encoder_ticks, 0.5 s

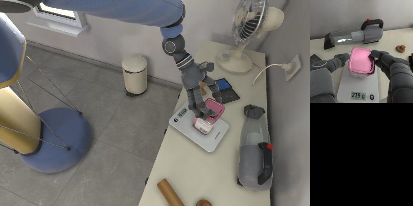R joints 121 40 -141 98 -75 -29 -71, 892 -576 158, 42 -65 -64, -83 -56 3, 67, tips 0 -45 177, 15 36 177, -15 52 178. Torso joints 605. Camera 559 -852 654, 21 56 -80, 95 -31 3
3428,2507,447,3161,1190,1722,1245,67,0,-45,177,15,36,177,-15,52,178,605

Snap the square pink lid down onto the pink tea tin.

3408,2509,481,3112,1174,1792,1167,51,0,-34,175,15,34,177,-15,33,176,604
